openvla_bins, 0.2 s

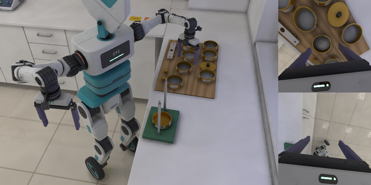R -321 133 1211, 3 73 68, -99 -8 13, 128. L 315 -224 1927, 2 74 67, 71 46 -53, 121. Base. Camera 1265, -3 -73 -68

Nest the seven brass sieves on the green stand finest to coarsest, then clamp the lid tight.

128 128 128 128 128 128 255 136 100 161 128 128 128 241 128 128 128
